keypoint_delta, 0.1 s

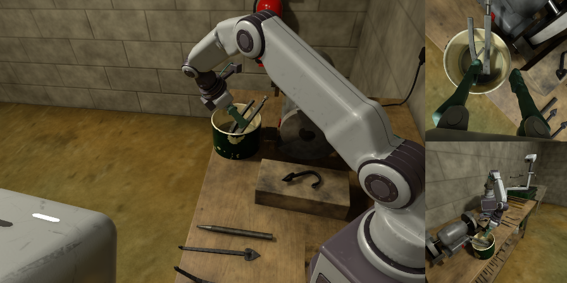R 33 547 698, 46 87 19, 39 -1 -92, 56. Camera 698, -4 68 73, 100 6 0

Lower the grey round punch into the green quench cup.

R514499456494511478474511485
